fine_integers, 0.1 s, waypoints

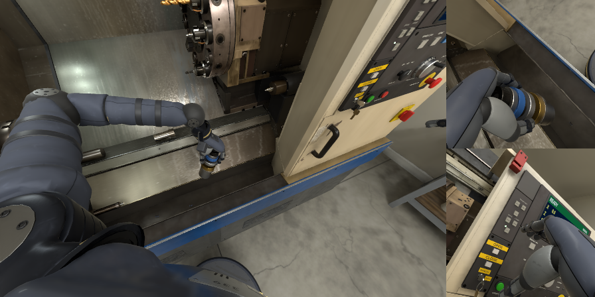R 578 -292 511, 70 54 -47, 44 19 88, 96, tips 15 -12 123, 21 106 124, 4 106 125, -13 107 122, -28 104 102. L 448 219 180, -20 28 -94, -55 76 34, 42, tips 16 -20 124, 22 -77 125, 4 -78 127, -13 -69 122, -28 -71 109. Base. Head 22 50. Camera 124 30 700, 60 24 -77, 37 -93 0
57845,-29170,51092,11812,20830,13320,9600,1504,-1208,12306,2108,10568,12423,397,10635,12531,-1252,10673,12161,-2814,10440,10220,44815,21898,17990,9206,-28498,-5006,4186,1610,-2042,12415,2159,-7695,12546,385,-7760,12660,-1257,-6909,12152,-2768,-7096,10940,0,0,0,3827,8723

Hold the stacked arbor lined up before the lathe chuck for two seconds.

61885,-27356,55647,9092,18932,16071,9600,1492,-1200,12307,2112,10562,12425,393,10631,12533,-1256,10666,12164,-2816,10434,10224,45467,31126,20372,8918,-27951,-6521,2762,1870,-5598,11153,2035,-5276,11956,464,-6233,12211,-1256,-6894,12150,-2761,-7081,10939,-1,0,-7,3894,8701
